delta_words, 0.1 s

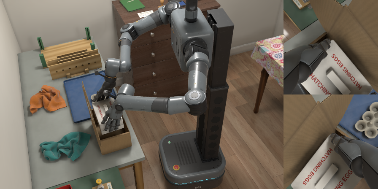R -270 1240 1254, 6 55 -83, -46 75 47, 29, tips 58 103 74, 33 144 96, 6 153 99, -22 145 95. L -252 1241 1219, -45 54 71, 9 -76 64, 27, tips 57 -103 74, 33 -143 97, 6 -152 102, -22 -143 98. Base. Camera 1456, -4 68 73, 100 6 0

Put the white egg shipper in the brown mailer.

R right 5 down 34 near 8 tipnear 2 close 15t501500500i499493507m500498503r501489511 L left 2 down 35 away 9 tipaway 2 cw 1 tipleft 1 close 15i499506507m500504504r501508508 B500500500
